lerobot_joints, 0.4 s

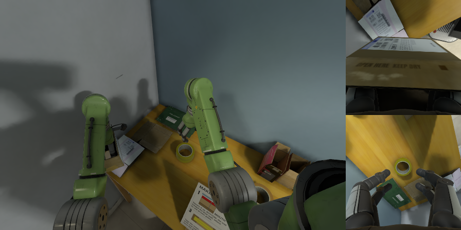R joints 2 -15 91 41 111 159 9, 499 -209 260, 0 0 -100, -18 98 0, 55, tips 18 -36 147, 18 36 147, -18 36 146, -18 -35 146. L joints -9 -4 73 49 65 -165 90, 524 166 243, 1 16 -99, -98 -17 -4, 106, tips 19 62 149, 18 -60 152, -18 -60 152, -18 62 151. Torso joints 739. Base. Camera 111 -20 836, 66 -17 -73, -25 -97 0
{"right_j1.pos": 1.6, "right_j2.pos": -15.4, "right_j3.pos": 91.2, "right_j4.pos": 41.2, "right_j5.pos": 110.5, "right_j6.pos": 158.7, "right_j7.pos": 8.7, "right_grip.pos": 44, "right_thumb_x.pos": 18.2, "right_thumb_y.pos": -35.7, "right_thumb_z.pos": 146.5, "right_index_x.pos": 18.4, "right_index_y.pos": 35.8, "right_index_z.pos": 146.5, "right_middle_x.pos": -18.4, "right_middle_y.pos": 36.2, "right_middle_z.pos": 146.4, "right_ring_x.pos": -18.4, "right_ring_y.pos": -35.4, "right_ring_z.pos": 146.4, "left_j1.pos": -9.4, "left_j2.pos": -3.9, "left_j3.pos": 73.0, "left_j4.pos": 48.7, "left_j5.pos": 64.6, "left_j6.pos": -165.1, "left_j7.pos": 89.7, "left_grip.pos": 84, "left_thumb_x.pos": 18.5, "left_thumb_y.pos": 62.2, "left_thumb_z.pos": 149.1, "left_index_x.pos": 18.4, "left_index_y.pos": -59.6, "left_index_z.pos": 152.0, "left_middle_x.pos": -18.4, "left_middle_y.pos": -60.2, "left_middle_z.pos": 151.6, "left_ring_x.pos": -18.4, "left_ring_y.pos": 61.7, "left_ring_z.pos": 151.4, "t1.pos": 738.9, "forward.pos": 0.0, "left.pos": 0.0, "turn_left.pos": 0.0}

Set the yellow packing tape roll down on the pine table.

{"right_j1.pos": 1.6, "right_j2.pos": -15.4, "right_j3.pos": 91.1, "right_j4.pos": 41.3, "right_j5.pos": 110.6, "right_j6.pos": 158.6, "right_j7.pos": 8.7, "right_grip.pos": 44, "right_thumb_x.pos": 18.2, "right_thumb_y.pos": -35.8, "right_thumb_z.pos": 146.5, "right_index_x.pos": 18.4, "right_index_y.pos": 35.8, "right_index_z.pos": 146.6, "right_middle_x.pos": -18.4, "right_middle_y.pos": 37.1, "right_middle_z.pos": 146.4, "right_ring_x.pos": -18.4, "right_ring_y.pos": -35.7, "right_ring_z.pos": 146.4, "left_j1.pos": -9.5, "left_j2.pos": -3.8, "left_j3.pos": 73.1, "left_j4.pos": 48.6, "left_j5.pos": 64.6, "left_j6.pos": -165.1, "left_j7.pos": 89.7, "left_grip.pos": 100, "left_thumb_x.pos": 16.6, "left_thumb_y.pos": 91.2, "left_thumb_z.pos": 137.1, "left_index_x.pos": 18.4, "left_index_y.pos": -111.5, "left_index_z.pos": 120.0, "left_middle_x.pos": -18.4, "left_middle_y.pos": -110.8, "left_middle_z.pos": 120.5, "left_ring_x.pos": -18.4, "left_ring_y.pos": 111.0, "left_ring_z.pos": 120.3, "t1.pos": 738.9, "forward.pos": 6.1, "left.pos": 3.6, "turn_left.pos": -6.8}
